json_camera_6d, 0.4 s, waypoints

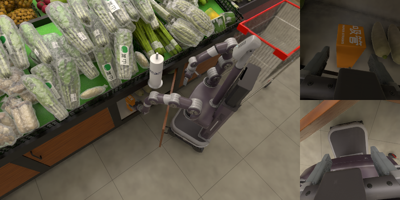R 328 -174 1532, -1 51 86, 56 -71 43, 94. L -166 30 1812, -54 -30 79, 78 -54 33, 94. Camera 1980, 2 -51 -86
{"right": {"position": [0.328, -0.174, 1.532], "rotation": [-0.831, -0.483, 0.277, 0.556, -0.709, 0.434], "gripper": 0.094}, "left": {"position": [-0.166, 0.030, 1.812], "rotation": [-0.322, -0.787, -0.526, 0.778, -0.537, 0.326], "gripper": 0.094}}

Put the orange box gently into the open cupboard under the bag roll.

{"right": {"position": [0.327, -0.173, 1.531], "rotation": [-0.831, -0.483, 0.276, 0.556, -0.708, 0.434], "gripper": 0.094}, "left": {"position": [-0.116, 0.071, 1.765], "rotation": [-0.322, -0.790, -0.522, 0.779, -0.535, 0.328], "gripper": 0.094}}
